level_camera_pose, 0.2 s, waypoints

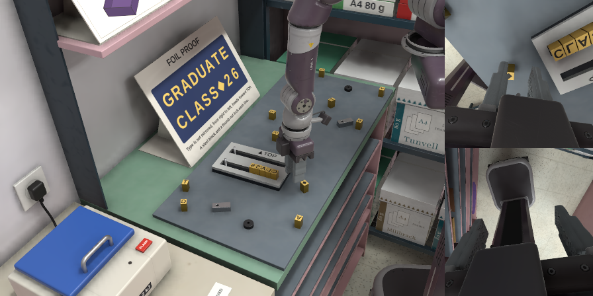R 752 630 1215, 0 100 0, 99 0 -12, 94. L 126 850 975, -1 100 0, -36 0 93, 30. Base. Camera 1783, -4 61 79, 100 7 0
R688658554500600500599500488094 L531713494499600500464500593030 B500500500

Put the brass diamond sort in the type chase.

L535713492499600500454500589030
